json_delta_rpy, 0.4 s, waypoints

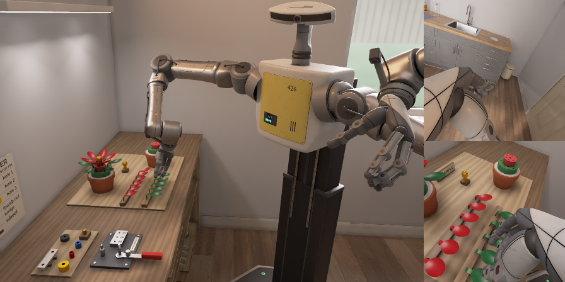R 408 -422 132, 42 5 -91, -58 -75 -31, 22, tips 14 25 134, 25 78 136, 6 48 125, -11 70 131. L 457 451 547, 68 -37 -63, -37 -92 13, 104, tips 9 10 133, 25 -112 135, 6 -113 135, -11 -113 131. Base. Camera 986 729 785, -56 -74 -37, -80 60 2

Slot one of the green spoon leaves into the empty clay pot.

{"right": {"position": {"x": 26.6, "y": 30.7, "z": -43.1}, "rotation": {"roll": -2.6, "pitch": 21.6, "yaw": 8.3}, "thumb": {"thumb_x": 0.1, "thumb_y": -0.1, "thumb_z": 0.0}, "index": {"index_x": 0.0, "index_y": -0.1, "index_z": 0.0}, "middle": {"middle_x": 0.3, "middle_y": -0.2, "middle_z": -0.2}, "ring": {"ring_x": 0.0, "ring_y": -0.2, "ring_z": 0.4}}, "left": {"position": {"x": -0.1, "y": 0.3, "z": -0.1}, "rotation": {"roll": 0.0, "pitch": -0.1, "yaw": 0.0}}, "base": {"forward": -0.1, "left": 0.1, "turn_left": 0.0}}
